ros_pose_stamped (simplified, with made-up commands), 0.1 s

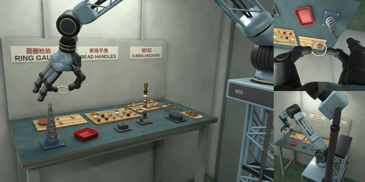R 790 -413 1041, 6 -35 -93, 98 18 0, 44, tips 0 -36 159, 30 95 176, 0 32 160, -30 95 176. Base. Camera 974 553 1257, -47 -86 -22, -88 48 3
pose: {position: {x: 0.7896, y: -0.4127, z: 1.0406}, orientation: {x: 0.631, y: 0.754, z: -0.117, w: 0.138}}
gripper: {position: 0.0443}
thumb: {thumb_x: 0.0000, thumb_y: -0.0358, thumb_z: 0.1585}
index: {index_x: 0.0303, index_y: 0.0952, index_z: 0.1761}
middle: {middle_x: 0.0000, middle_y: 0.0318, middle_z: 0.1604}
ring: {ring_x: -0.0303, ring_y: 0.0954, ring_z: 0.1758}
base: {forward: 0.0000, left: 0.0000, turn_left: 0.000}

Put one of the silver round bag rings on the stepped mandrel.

pose: {position: {x: 0.8267, y: -0.3923, z: 1.0365}, orientation: {x: 0.627, y: 0.756, z: -0.118, w: 0.144}}
gripper: {position: 0.0295}
thumb: {thumb_x: 0.0000, thumb_y: -0.0324, thumb_z: 0.1570}
index: {index_x: 0.0303, index_y: 0.0953, index_z: 0.1760}
middle: {middle_x: 0.0000, middle_y: 0.0257, middle_z: 0.1583}
ring: {ring_x: -0.0303, ring_y: 0.0951, ring_z: 0.1760}
